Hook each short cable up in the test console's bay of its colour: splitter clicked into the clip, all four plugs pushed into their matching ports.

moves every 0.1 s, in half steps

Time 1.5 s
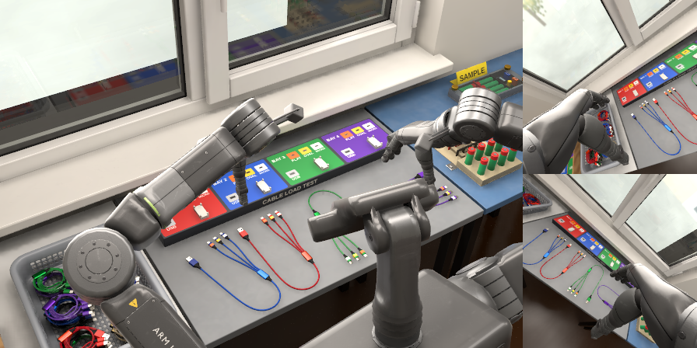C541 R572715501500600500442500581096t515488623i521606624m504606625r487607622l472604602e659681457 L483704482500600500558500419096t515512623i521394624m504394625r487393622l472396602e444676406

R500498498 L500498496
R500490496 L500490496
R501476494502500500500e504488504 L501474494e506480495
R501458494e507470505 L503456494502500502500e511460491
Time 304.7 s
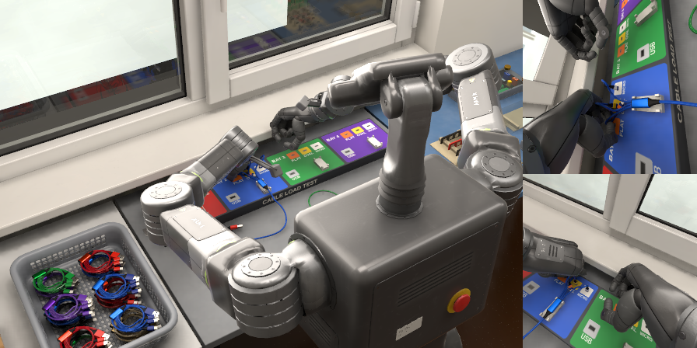C541 R513765582471593477438499578006t518532607i518562608m506543574r490540566l479539559e608687546 L483778571466593513465500406000t517463607i519448608m507456574r490460566l479461559e458715472

Lt500497500i500504499
Lt500496500i500504499
Lt500495500
hold
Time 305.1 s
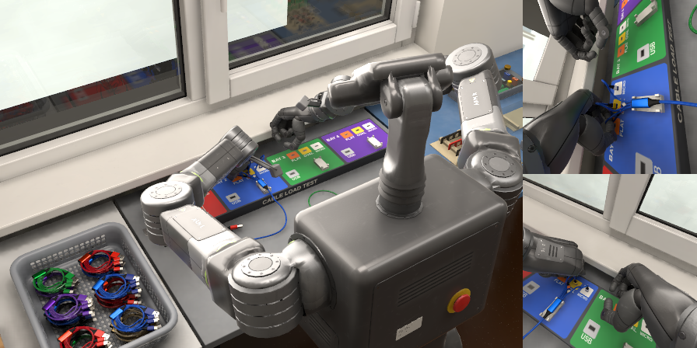C541 R513765582471593477438499578006t518532607i518562608m506543574r490540566l479539559e608687546 L483778571466593513465500406000t517461608i519449609m507456574r490460566l479461559e458715472

Lt500497499i500501499
Lt501497498i501504497m500500499r500500499
Lt501497497m500500497r500500497l500500498
L500492498
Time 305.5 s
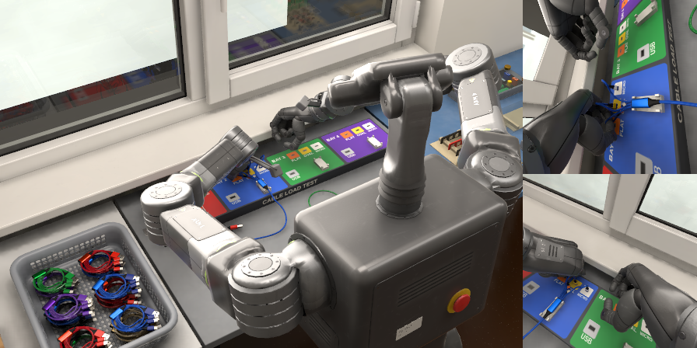C541 R513765582471593477438499578006t518532607i518562608m506543574r490540566l479539559e608687546 L483778571466593513465500406000t517461607i519449609m507456572r490460565l479461558e458715472

L500480498m500500497r500500497l500500497
L502470500500502500500m500500497r500500497
L502468502500504500500r500499498l500499498
L500468502500504502500r500499498
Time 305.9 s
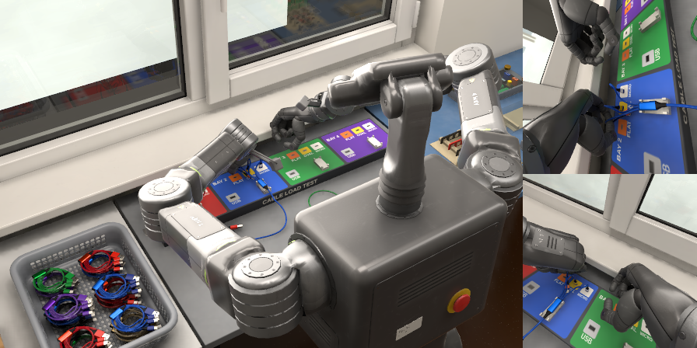C541 R513765582471593477438499578006t518532607i518562608m506543574r490540566l479539559e608687546 L483773571466593514463500407000t517461607i519449608m507456569r490459562l478460556e457713472

L502468500500504500500e496478504
L504468500500506500500
L506468497502508500500
L504474496
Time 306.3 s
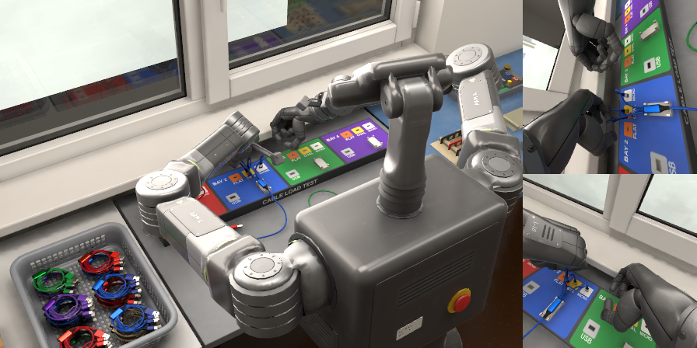C541 R513765582471593477438499578006t518532607i518562608m506543574r490540566l479539559e608687546 L485768571467593515459500409000t518461607i519450609m507456569r490459561l478460555e456709473

L500482498500502500500
hold
hold
hold
hold
